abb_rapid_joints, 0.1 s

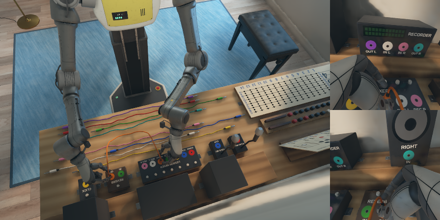R joints 22 20 -4 80 44 -55 27, 719 -271 95, 9 64 -76, 98 -20 -6, 5, tips 16 35 134, 17 66 136, 7 47 75, -11 44 66. L joints 32 15 -45 78 14 -44 81, 714 -7 95, 8 -62 -78, -97 -21 7, 15, tips 15 -28 134, 16 -73 135, 7 -47 79, -11 -44 71. Torso joints 854. Base. Camera 947 -97 1074, -44 16 -88, 28 96 4
T_ROB_R: MoveAbsJ [21.6,20.0,-3.6,79.9,44.1,-54.6,27.5], vmax, fine, tool0;
T_ROB_R: g_MoveTo 5.2;
T_ROB_R: Set_thumb [16.0,35.0,133.9];
T_ROB_R: Set_index [16.8,66.2,135.6];
T_ROB_R: Set_middle [7.2,46.6,75.1];
T_ROB_R: Set_ring [-10.6,44.1,66.5];
T_ROB_L: MoveAbsJ [31.7,14.8,-44.5,77.8,14.1,-44.3,81.2], vmax, fine, tool0;
T_ROB_L: g_MoveTo 15.5;
T_ROB_L: Set_thumb [14.9,-28.4,133.9];
T_ROB_L: Set_index [16.0,-73.1,135.0];
T_ROB_L: Set_middle [6.8,-47.0,78.6];
T_ROB_L: Set_ring [-10.6,-43.6,71.1];
Set_torso [854.0];
Set_base [0.0,0.0,0.0];

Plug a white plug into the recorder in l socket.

T_ROB_R: MoveAbsJ [21.5,21.8,-3.5,84.3,42.7,-58.6,30.0], vmax, fine, tool0;
T_ROB_R: g_MoveTo 13.3;
T_ROB_R: Set_thumb [15.3,29.7,133.8];
T_ROB_R: Set_index [15.8,71.4,135.1];
T_ROB_R: Set_middle [7.2,46.6,77.0];
T_ROB_R: Set_ring [-10.6,43.6,70.6];
T_ROB_L: MoveAbsJ [32.9,17.8,-45.2,83.6,15.4,-50.1,81.9], vmax, fine, tool0;
T_ROB_L: g_MoveTo 14.2;
T_ROB_L: Set_thumb [15.1,-29.2,134.0];
T_ROB_L: Set_index [15.8,-72.0,135.1];
T_ROB_L: Set_middle [6.5,-47.2,79.8];
T_ROB_L: Set_ring [-10.6,-43.7,71.4];
Set_base [0.0,-0.1,0.0];
